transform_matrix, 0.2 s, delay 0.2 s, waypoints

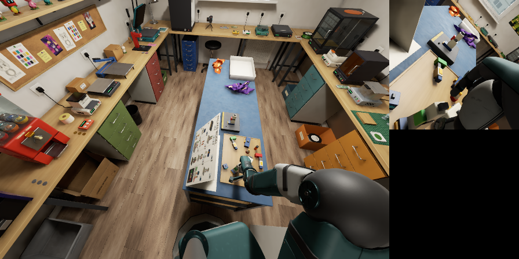R 278 441 939, 11 15 -98, 42 89 18, 27, tips 15 18 124, 15 76 126, 6 44 74. Base. Head 77 55. Camera -44 244 1684, 13 56 -82, 98 -22 0
matrix: -0.901 0.419 0.115 0.278 0.432 0.890 0.145 0.441 -0.041 0.181 -0.983 0.939; gripper: 0.027; thumb: 0.015 0.018 0.124; index: 0.015 0.076 0.126; middle: 0.006 0.044 0.074
base: 0.000 0.000 0.000
head: 1.349 0.960

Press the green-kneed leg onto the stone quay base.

matrix: -0.674 0.732 -0.099 0.284 0.689 0.671 0.272 0.441 0.266 0.115 -0.957 0.936; thumb: 0.016 0.018 0.124; middle: 0.006 0.044 0.073
head: 1.345 0.959
